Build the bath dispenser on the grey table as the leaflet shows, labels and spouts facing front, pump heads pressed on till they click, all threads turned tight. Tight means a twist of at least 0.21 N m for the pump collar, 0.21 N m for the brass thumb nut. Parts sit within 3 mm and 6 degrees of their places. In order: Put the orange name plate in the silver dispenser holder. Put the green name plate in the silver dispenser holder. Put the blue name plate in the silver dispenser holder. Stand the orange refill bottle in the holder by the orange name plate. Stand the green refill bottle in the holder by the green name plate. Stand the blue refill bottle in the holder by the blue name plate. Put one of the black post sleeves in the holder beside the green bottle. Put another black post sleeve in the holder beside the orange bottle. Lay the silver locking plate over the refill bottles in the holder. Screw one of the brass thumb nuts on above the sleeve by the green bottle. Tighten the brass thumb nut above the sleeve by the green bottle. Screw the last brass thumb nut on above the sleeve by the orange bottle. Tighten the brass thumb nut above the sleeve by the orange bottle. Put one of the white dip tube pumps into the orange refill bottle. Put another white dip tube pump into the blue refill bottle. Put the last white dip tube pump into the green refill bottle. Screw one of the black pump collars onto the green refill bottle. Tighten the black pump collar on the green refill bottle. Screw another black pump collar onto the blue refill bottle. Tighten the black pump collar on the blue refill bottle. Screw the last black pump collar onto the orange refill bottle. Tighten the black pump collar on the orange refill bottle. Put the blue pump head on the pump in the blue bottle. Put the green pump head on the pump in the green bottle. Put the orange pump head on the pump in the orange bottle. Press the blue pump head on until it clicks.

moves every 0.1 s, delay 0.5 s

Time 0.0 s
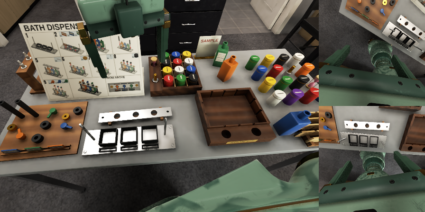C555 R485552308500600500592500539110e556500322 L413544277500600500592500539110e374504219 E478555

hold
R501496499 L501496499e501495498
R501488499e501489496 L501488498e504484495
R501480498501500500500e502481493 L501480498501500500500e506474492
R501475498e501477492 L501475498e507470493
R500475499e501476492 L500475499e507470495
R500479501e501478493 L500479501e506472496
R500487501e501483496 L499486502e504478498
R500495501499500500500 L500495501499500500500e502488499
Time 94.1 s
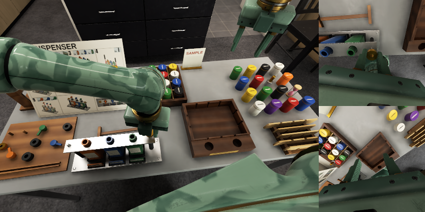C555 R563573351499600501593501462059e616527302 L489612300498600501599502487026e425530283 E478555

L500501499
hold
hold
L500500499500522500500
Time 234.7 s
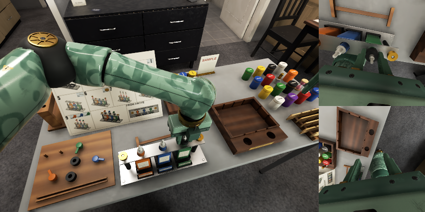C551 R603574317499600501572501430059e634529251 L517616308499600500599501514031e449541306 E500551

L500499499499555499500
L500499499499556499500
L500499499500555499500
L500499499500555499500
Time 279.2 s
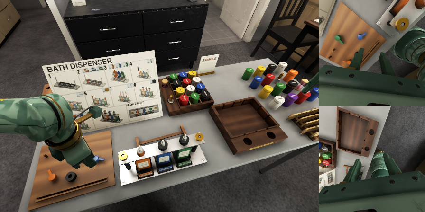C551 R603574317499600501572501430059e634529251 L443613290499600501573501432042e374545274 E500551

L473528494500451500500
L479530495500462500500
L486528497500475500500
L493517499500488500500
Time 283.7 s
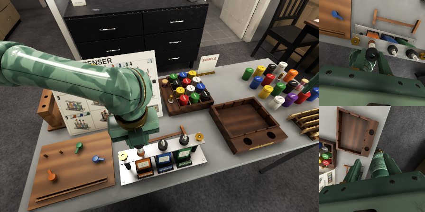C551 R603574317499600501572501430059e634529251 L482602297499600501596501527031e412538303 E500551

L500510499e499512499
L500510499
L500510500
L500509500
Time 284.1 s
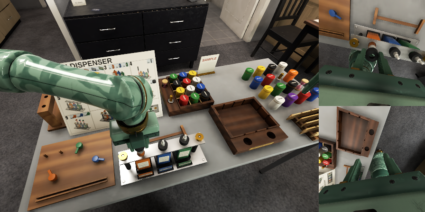C551 R603574317499600501572501430059e634529251 L482608297498600500596502527031e412541303 E500551

L500507500
L500504500
hold
L499500499
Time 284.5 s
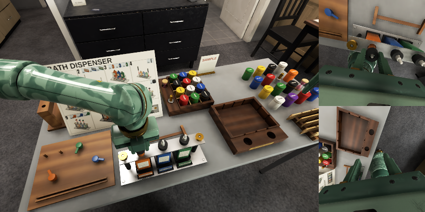C551 R603574317499600501572501430059e634529251 L482612297499600500596501527031e412546302 E500551

hold
L500500499500501500500
L500500500500515500500
L500500500500536500500
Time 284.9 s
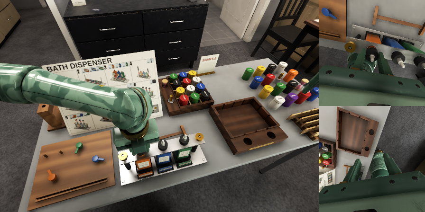C551 R603574317499600501572501430059e634529251 L482615297499600500596501527031e412548302 E500551

L500500500500551499500e498513497
L500500499500555499500
L500500499500556499500
L500500499500556499500e499514496
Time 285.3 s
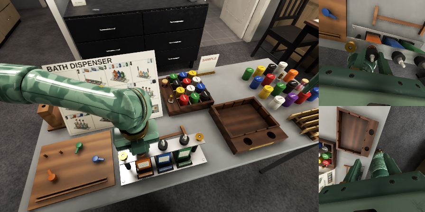C551 R603574317499600501572501430059e634529251 L482615297499600500597501525031e412548302 E500551

L500500499500556499500
L500500499500556499500
L501500499500557500500e500514496
L501500499500557500500
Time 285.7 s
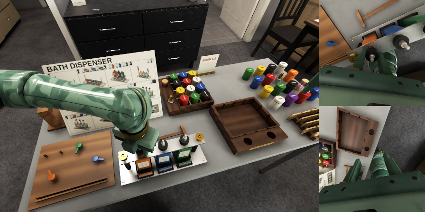C551 R603574317499600501572501430059e634529251 L482615297499600500589501455031e411552301 E500551

L501500499500556499500
L500500499499556499500e499514496
L500500499500556500500
L500500499500556500500e501515495
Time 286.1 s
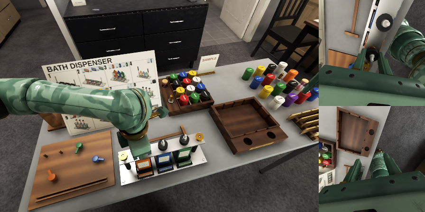C551 R603574317499600501572501430059e634529251 L482615297499600500528501404031e411557300 E500551

L500500499500556500500
L500500499500556499500
L500500500500556499500e501515494
L500500500500557500500
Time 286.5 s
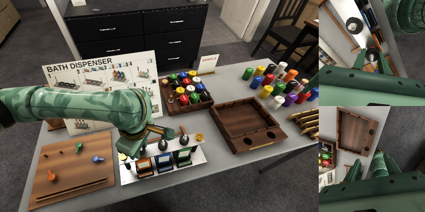C551 R603574317499600501572501430059e634528251 L482615297499600500448500414031e411563298 E500551

L500500500500556500500
L500500499500556499500e502516492
L500500499500556499500
L500500499500556499500e503517490
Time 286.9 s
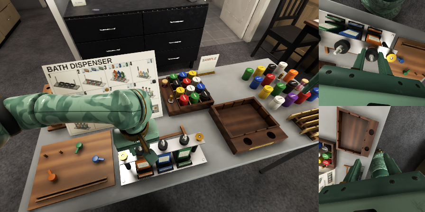C551 R603574317499600501572501430059e634529251 L482615297499600500402499479031e411568296 E500551

L500500500500556499500
L501500499500557499500
L501500499500557499500e502509496
L500500499500556499500
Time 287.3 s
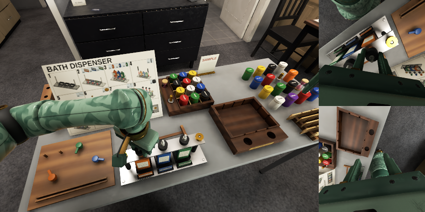C551 R603574317499600501572501430059e634529251 L482615297498600500418499557031e412574294 E500551

L500499499500542499500
L500499499500520499500
hold
hold
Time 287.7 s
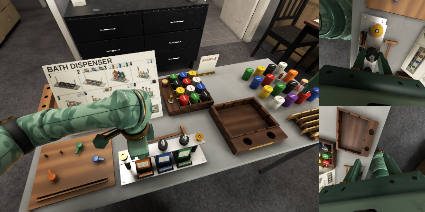C551 R603574317499600501572501430059e634529251 L482616298498600501486499599031e414580290 E500551

L500500500499500500510
L500500500499500500508
L500499500500500500500
hold
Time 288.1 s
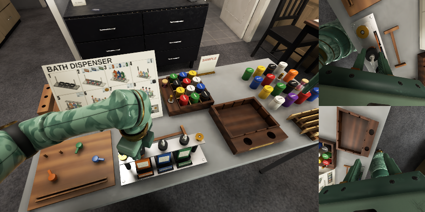C551 R603574317499600501572501430059e634529251 L482616297499600501534500594031e414583289 E500551

L500500499500495500500
L500500499500475500500
L500500500500456500500e496489506
L500499500500447500500
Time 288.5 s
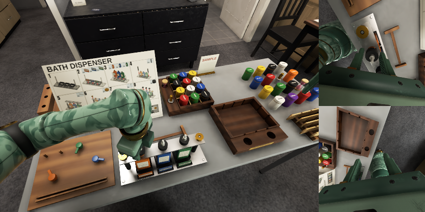C551 R603574317499600501572501430059e634529251 L482616297499600500534501594039e414583289 E500551

L500499500500445500500e496487507
L500499499500444500500
L500500499499445500500
L500500500499445500500e498486506
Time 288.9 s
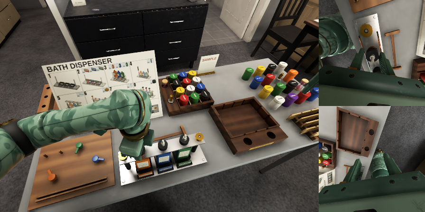C551 R603574317499600501572501430059e634529251 L482616297499600500511500599039e414581290 E500551

L499499500500445501500
L499499499500445501500e499487506
L500499499500445500500
L500500500499445500500
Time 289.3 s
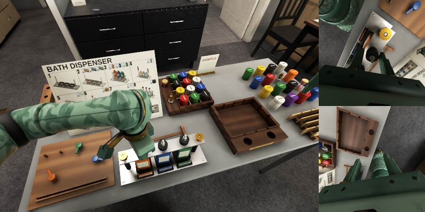C551 R603574317499600501572501430059e634529251 L482616297499600501436499577039e412576293 E500551

L500500500499445500500e499489504
L500500499500445501500
L500499499500445501500
L500499500500445500500
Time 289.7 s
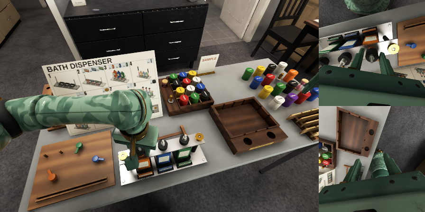C551 R603574317499600501572501430059e634529251 L482616297499600500400499507039e411569295 E500551

L500499500500445500500e499490503
L500500499499445500500
L500500499499445500500
L500500500500445501500
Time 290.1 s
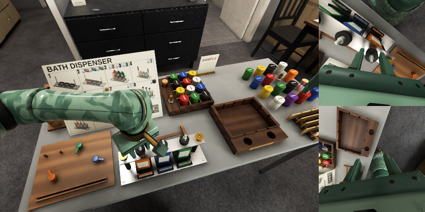C551 R603574317499600501572501430059e634529251 L482616297498600500426499433039e411564297 E500551

L500499500500445501500e501489503
L500499499500444500500
L499499499500444500500
L500499499500445500500
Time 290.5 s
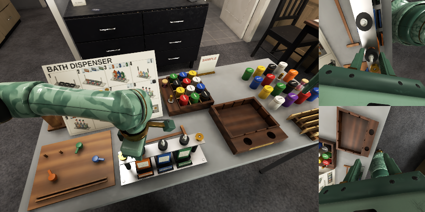C551 R603574317499600501572501430059e634529251 L482616297499600500497500400039e411559299 E500551

L500500500499445500500e501490502
L500500500499445500500
L499499500500450500500
L500499499500470500500
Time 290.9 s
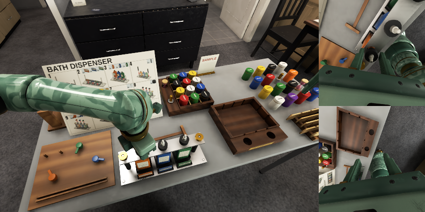C551 R603574317499600501572501430059e634529251 L482616297499600500570501429039e411554301 E500551

L500499499500489500500
hold
hold
L500500500500500500481
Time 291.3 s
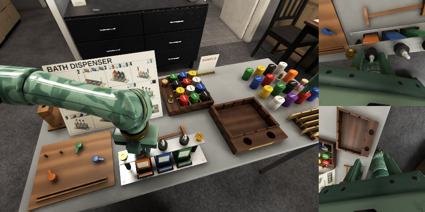C551 R603574317499600501572501430059e634529251 L482616298499600500600501500039e412549302 E500551

hold
hold
hold
L500500499500506500500
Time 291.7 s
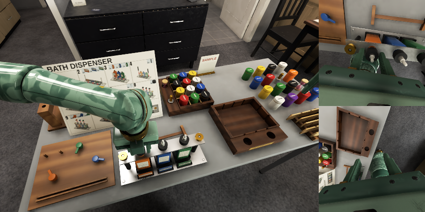C551 R603574317499600501572501430059e634529251 L482616297499600500598501518039e412547302 E500551

L500500499500525500500e498509499
L500500500500544500500
L500500500500553499500
L500500500500555499500
L501500499500555499500e498513497
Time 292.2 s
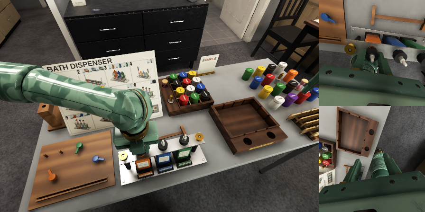C551 R603574317499600501572501430059e634529251 L482616298499600500598501518031e412547302 E500551

L501500500500555499500
L501500500500555499500
L500500500500555499500e498514496
L500500499501556499500
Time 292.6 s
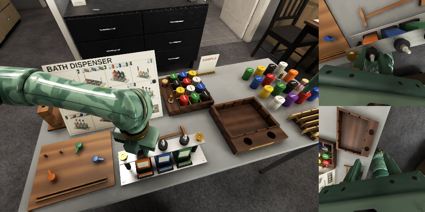C551 R603574317499600501572501430059e634529251 L482616297499600500594501466031e412550301 E500551

L500500499501556499500
L501500499500555499500
L501500500499555499500e499514495
L500500499500555499500
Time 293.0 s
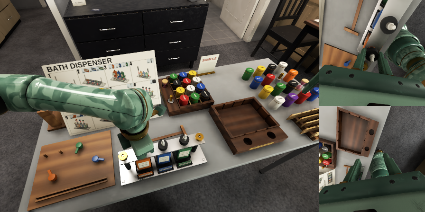C551 R603574317499600501572501430059e634529251 L482616297498600499541500409031e411555300 E500551

L500500499500555499500
L500500499500555499500e500514495
L500500499500555500500
L500500499500555500500e501515494
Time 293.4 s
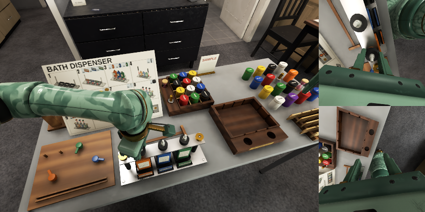C551 R603574317499600501572501430059e634529251 L482616297498600500462500407031e411560299 E500551

L500500499500556500500
L500500499500555499500
L500500499500555499500e501515493
L500500499499555500500
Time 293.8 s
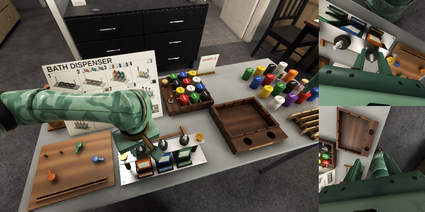C551 R603574317499600501572501430059e634529251 L482616298499600500407499463031e411566297 E500551

L500500499499555500500e503515493
L500500499500555499500
L500500499500555499500
L500500499500555500500e505516492
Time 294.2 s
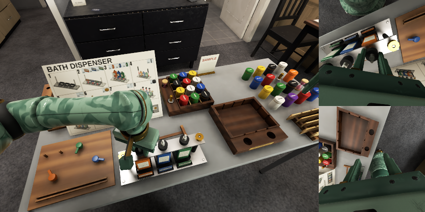C551 R603574317499600501572501430059e634529251 L482616298499600501409498541031e411571295 E500551

L500500499499550500500
L500499499499531500500
hold
hold
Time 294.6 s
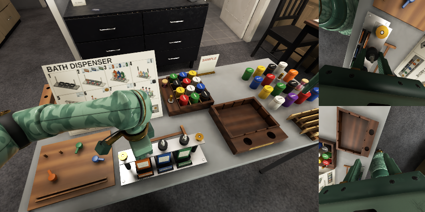C551 R603574317499600501572501430059e634529251 L482616298499600501466499594031e412577292 E500551

L500499499500500500510
L500499499500500500509
hold
L500500500499486500500
